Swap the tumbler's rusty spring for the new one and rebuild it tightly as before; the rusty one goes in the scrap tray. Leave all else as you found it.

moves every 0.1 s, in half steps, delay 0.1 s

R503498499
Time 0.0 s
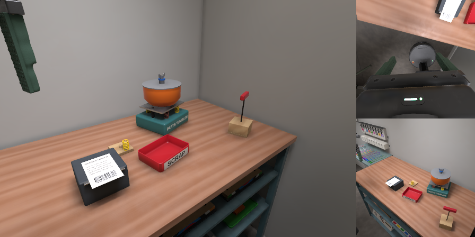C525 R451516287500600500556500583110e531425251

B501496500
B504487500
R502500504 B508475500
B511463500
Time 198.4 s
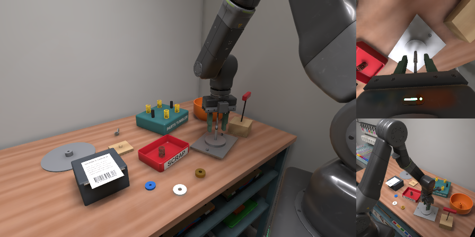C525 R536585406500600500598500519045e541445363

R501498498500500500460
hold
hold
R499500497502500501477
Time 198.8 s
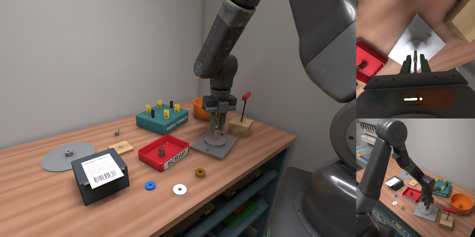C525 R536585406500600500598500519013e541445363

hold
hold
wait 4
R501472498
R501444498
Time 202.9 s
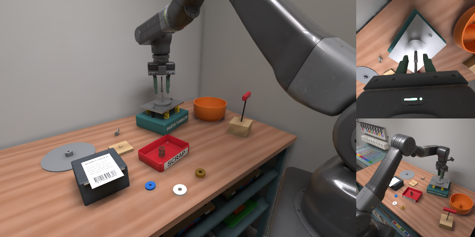C525 R482563452500600500598500519045e520468375

hold
hold
hold
R500498475500502500500
R497498452504506500482
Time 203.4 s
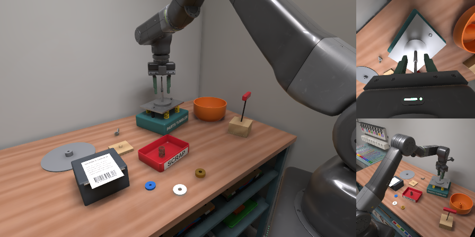C525 R482564450500600500598500518045e520467374

R485498445511514501500
R473504450515522502500
R463508460515526502500
R461506471513524501500
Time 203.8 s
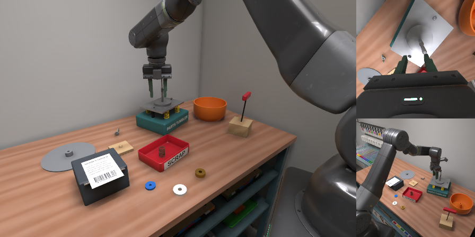C525 R477565440499600510600500503028e518460365

R475502483509514500500
hold
hold
hold
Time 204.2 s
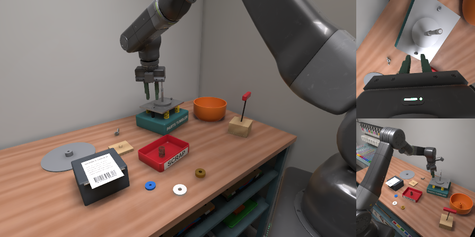C525 R473565438500599514600500497027e516460363

hold
hold
R504514498498490499491
R504530498496482500500
R501536498496484500500
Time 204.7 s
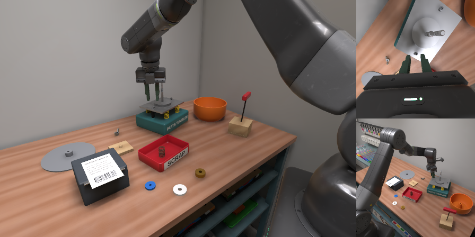C525 R474568438499599512600500504027e516461364

R501532498497488501500
R501524498
R501516498
R498508496
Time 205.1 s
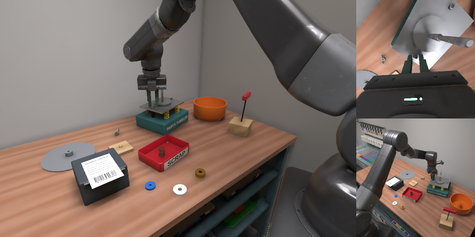C525 R474574438499599511600500509018e515464366

R495502497
R495496497
R497494498
R497494498
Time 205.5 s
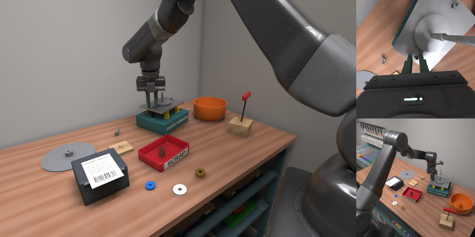C525 R472575438499599511600500509018e514464366

hold
R499496497
hold
hold
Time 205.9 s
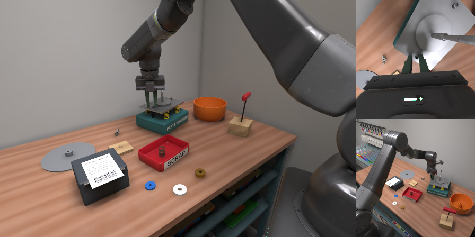C525 R472574438499599511600500509018e514464366

hold
R499498497
hold
R498498499
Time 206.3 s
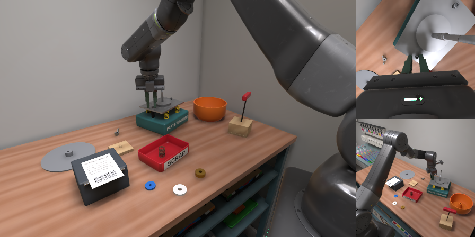C525 R472574437499599511600500509018e514464366

hold
hold
hold
R505498499
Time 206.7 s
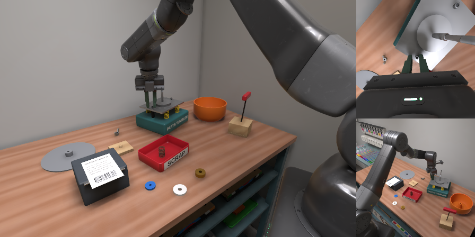C525 R471574438499599511600500509018e514465366

R508498498
hold
hold
hold
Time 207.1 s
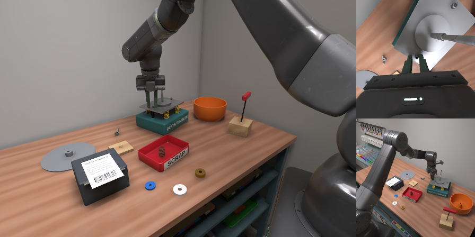C525 R472574438499599511600501509018e514464366

R501500498500500500497
R501500498500500500496
hold
hold
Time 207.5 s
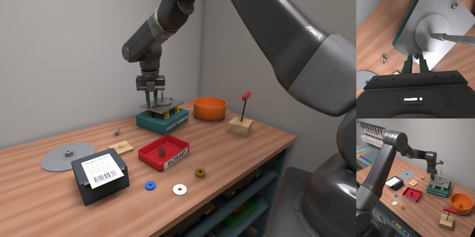C525 R472573438498599511600501509014e514464366

R505506496499500497497
R501498498
R501496498500500500497
hold
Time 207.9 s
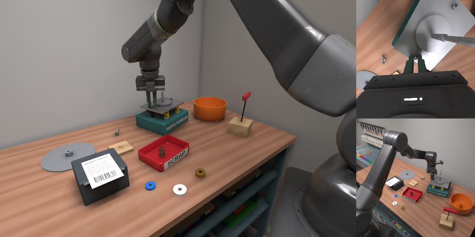C525 R472574438499599511600500509009e514465366

hold
hold
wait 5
R503496499
hold
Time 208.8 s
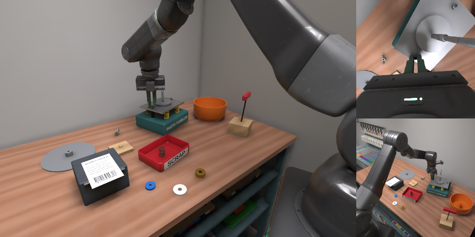C525 R472574438499599511600500509009e514464366

hold
R501498498500538500500
R501498498500576500500
R501498498500588500500
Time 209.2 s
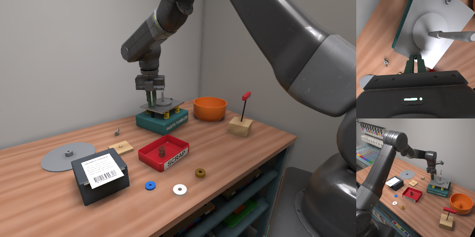C525 R472574438501599510599500489009e514465366

R501498498500588500500
R504500498500588500500
R502500497500588500500
R501498498500588500500
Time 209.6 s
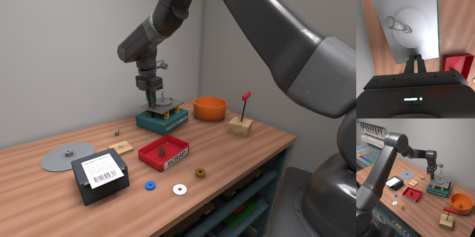C525 R473574438508599506564500423009e511468367

R501498498500582500500
R501498498500552500500
R501498498
hold
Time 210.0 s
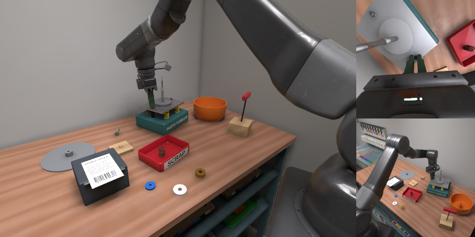C525 R473574438510599503529500404009e511470368

hold
hold
hold
R502500497
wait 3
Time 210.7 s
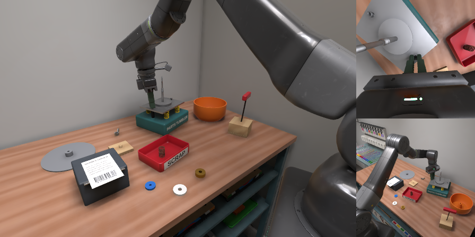C525 R473574437510599503530500405009e511470368

R501496498
R501494498
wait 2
R501496498
R501500498500500500512
hold
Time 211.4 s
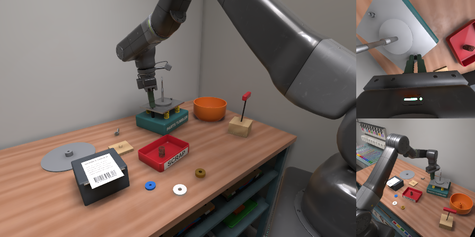C525 R473574438510599503530500405009e511470368

hold
hold
hold
hold
R499494497
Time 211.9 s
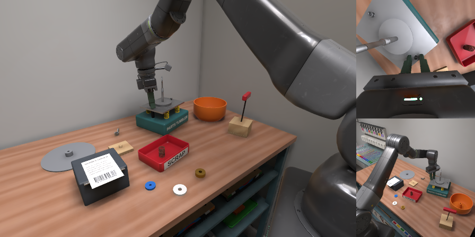C525 R473574438510599503530500405021e511470368

R498468496
R496438495502498501500
R499414495501486503500
R504402493497472505500
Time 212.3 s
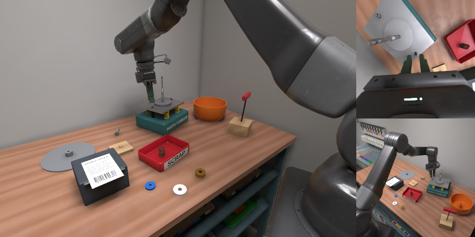C525 R472565437509600503532500405021e512467366

R523404492495458509500
R544414491495448509500
R554430490495450509500
R549450491494460506500
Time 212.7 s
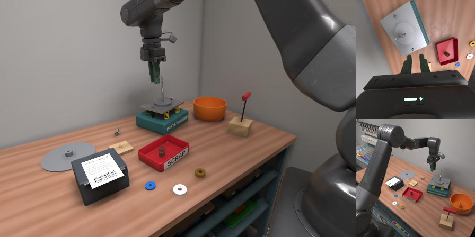C525 R480544435501600502565501424021e524452360

R529474494496478502500
hold
R499498497
R501498498500500500500
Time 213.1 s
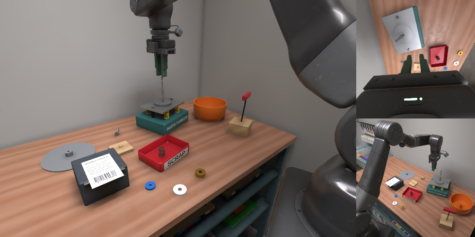C525 R483541435500600500572500430021e527450359

hold
R506498497500494500524
R530498496500466500500
R559498497500436500500
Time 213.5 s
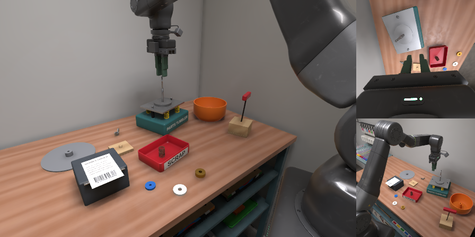C525 R486541435500600500580500439025e528449359

R581498496500414500500
R590500496500404500500
R593502495500400500500
R591502494501398498500
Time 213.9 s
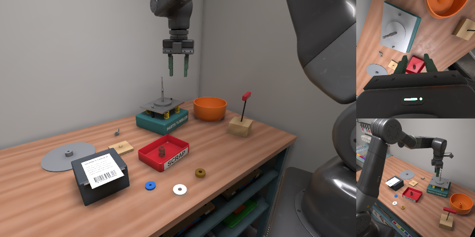C525 R505541434499600500600501505045e538443357

R590502496501398498500
R590504496500398500500
R593506495500398500500
R593506495501398498500
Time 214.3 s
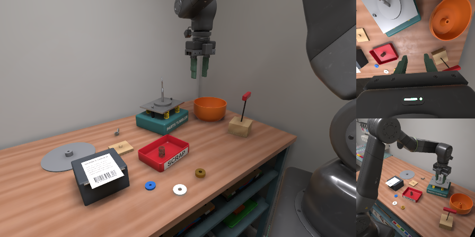C525 R525542434499600500567501574045e547439356

R590508496501396498500
R590510496501396498500
R591512494500398500500
R591514494500398500500
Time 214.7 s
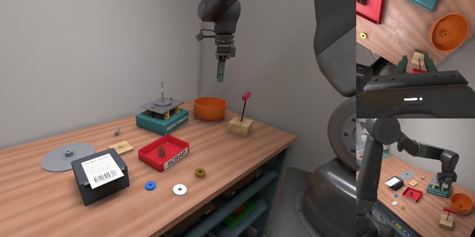C525 R543544434500600500505500600045e554437356

R588518495501398498500
R585522496501400498500
R572530495501408498500
R555534497500422500500
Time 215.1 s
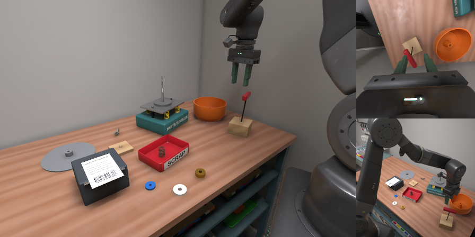C525 R562549433500600500434500575045e561437357

R530522496500454500500
R508506498
hold
hold
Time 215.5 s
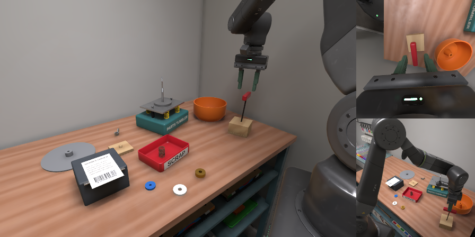C525 R568553433500600500416500554045e564438360

hold
hold
R505524499499498506500
R509550500499498511500
R508562502498500508500
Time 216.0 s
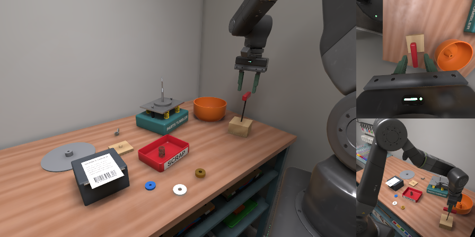C525 R569559433496600499415497553045e565440364

R501556498
R498534496
hold
R502498497
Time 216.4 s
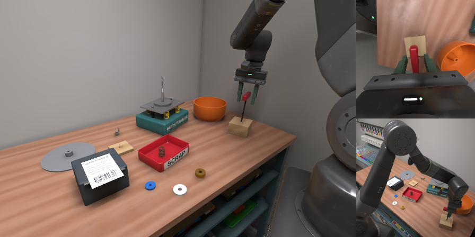C525 R569567434494600498416496554045e565444368

R502498497500500500460
R501498498500500500460
R499498497500500500460
R499498497
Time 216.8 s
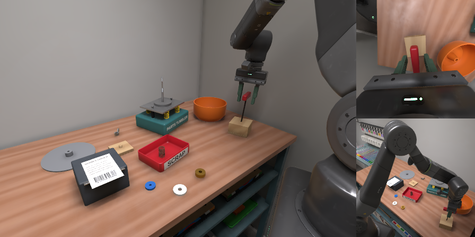C525 R569567433494600498416496554023e565444368

R499498497501500498477
hold
R501498498
hold
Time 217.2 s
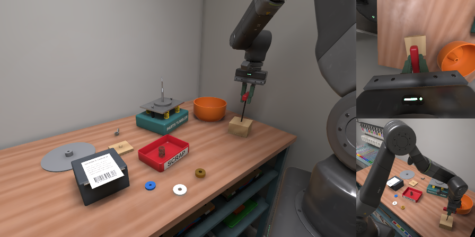C525 R569567433495600498416497553016e565444368

hold
hold
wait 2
R501472498
R503446499
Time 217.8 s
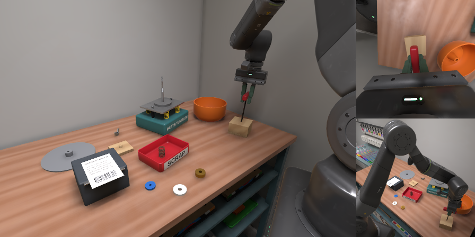C525 R569565434495600498416497554016e565443367

R504430498
R498428499502496501500
R474432508500486500500
R448442519500478500500
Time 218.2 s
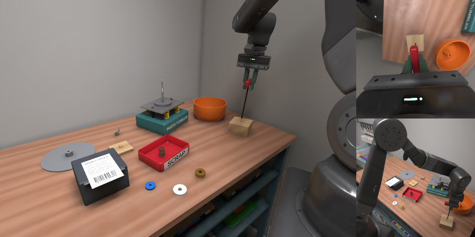C525 R569552434495600499414496551016e566438361

R426454529501474498500
R415466532501470498500
R409474534501468498500
R409478534501470498500
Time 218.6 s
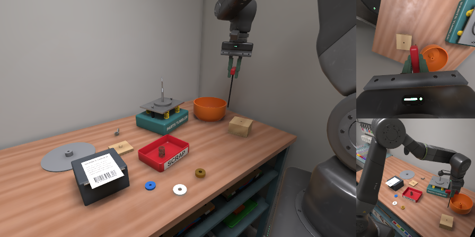C525 R552542441497600498405497532016e560439360

R409482534501470498500
R409486534502470501500
R408488535502470501500
R408488535503470499500
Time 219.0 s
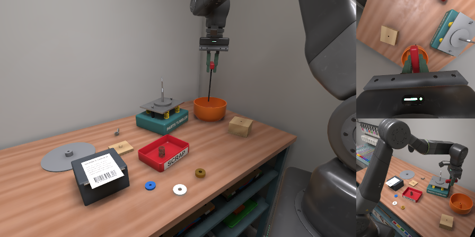C525 R529539450498600498400498506016e548446367

R407490534503470499500
R408492533503470499500
R408496535502470501500
R409498534502472501500
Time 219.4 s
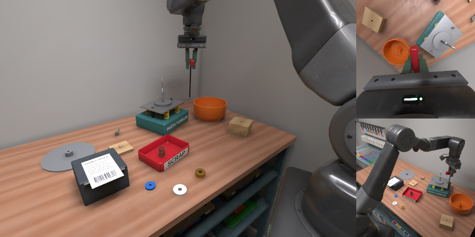C525 R510537457500600499401500485016e539453371

R421498529503474499500
R437498522503478499500
R464498511
hold
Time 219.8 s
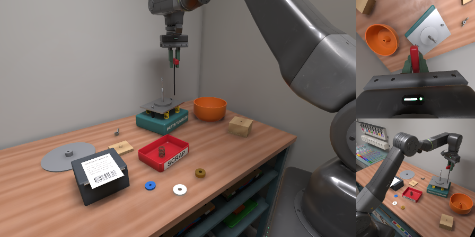C525 R494537464500600500405500468016e528466378

hold
hold
R494504503
R488512509500498500500
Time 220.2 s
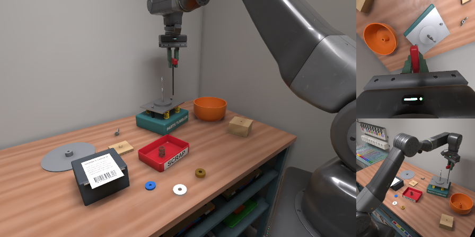C525 R493538464500600500405500468016e527467379

R489514507
R495510501
R499508497
R502508497500508500500
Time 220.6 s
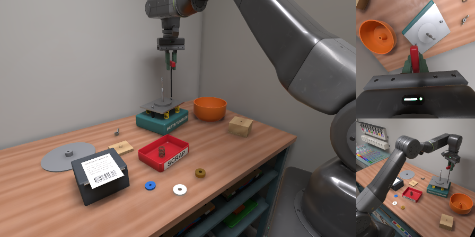C525 R492541466500600500406500467016e526469380

R502504497500540500500
R501500498500572500500
R501498498500588500500
R501498498500590500500
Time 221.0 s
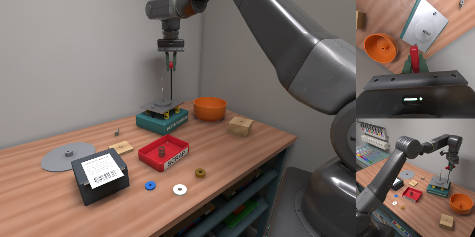C525 R492542466500600499400500504016e526470380

R501498498503590499500
R501500498503584499500
R501502498501552498500
R501504498501518498500
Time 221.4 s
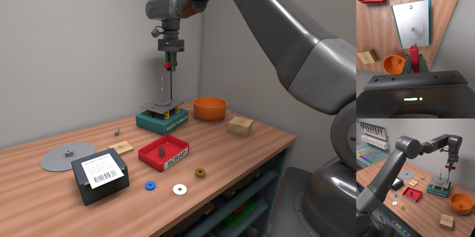C525 R492542466500600499424500564016e526470380

hold
hold
R503502499
R503498499500506500500
R501498498503538499500
